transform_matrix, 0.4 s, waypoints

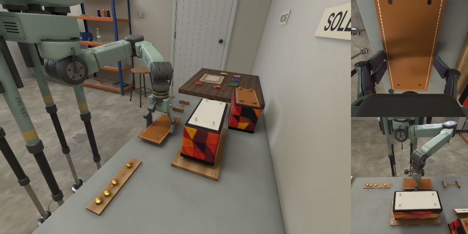R 580 79 808, 0 0 -100, 99 -10 0, 101. Base. Camera 804 -490 1209, -23 84 -49, 95 30 6
matrix: 0.102 0.995 -0.003 0.580 0.995 -0.102 0.002 0.079 0.002 -0.003 -1.000 0.808; gripper: 0.101
base: 0.000 0.000 0.000

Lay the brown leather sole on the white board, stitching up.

matrix: 0.093 0.996 -0.003 0.634 0.996 -0.093 0.002 0.067 0.002 -0.003 -1.000 0.957; gripper: 0.096
